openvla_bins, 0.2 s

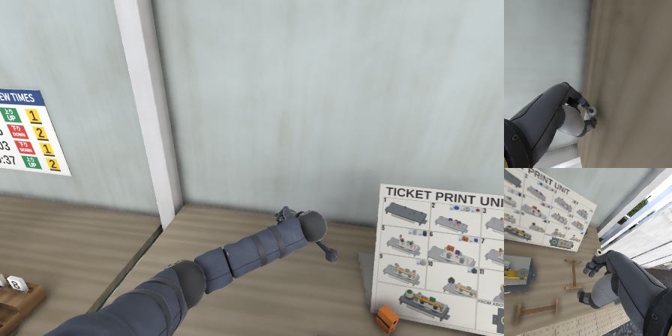R 495 219 177, 0 90 45, 68 -33 65, 36, tips 15 21 125, 23 72 125, 6 73 125, -10 40 66, -21 39 59. L 79 210 781, -60 53 60, -44 41 -80, 6, tips 15 -32 124, 15 -62 125, 7 -44 66, -10 -41 58, -21 -40 53. Base. Head 38 26. Camera 1411, -1 -90 -45

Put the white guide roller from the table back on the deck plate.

128 128 128 128 128 128 97 128 128 128 128 128 128 128 128 128 128 128 128 128 128 128 128 126 127 118 138 109 0 128 128 128 128 128 128 128 128 126 127 127 127 128 128 127 128 128 128 128 128
